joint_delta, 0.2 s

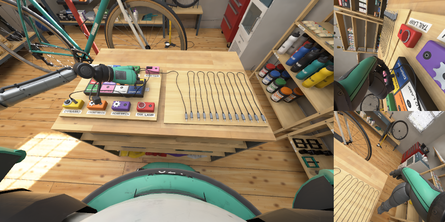R joints 119 52 -76 80 -99 92 -154, 572 -301 431, 0 0 -100, 100 0 0, 96, tips 15 -12 123, 21 106 124, 4 106 125, -13 107 122, -28 104 102. L joints 55 69 -65 110 95 -31 -77, 520 183 67, 60 -7 -79, 1 100 -8, 1, tips 17 -35 106, 19 -56 108, 6 -45 62, -10 -43 56, -22 -41 51. Torso joints 256. Base. Head 3 53. Camera 121 4 473, 51 3 -86, 5 -100 -1

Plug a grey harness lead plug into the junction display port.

L500508501509505489510499t501495497i501505498m500500500r500500500l500500500 B500500500
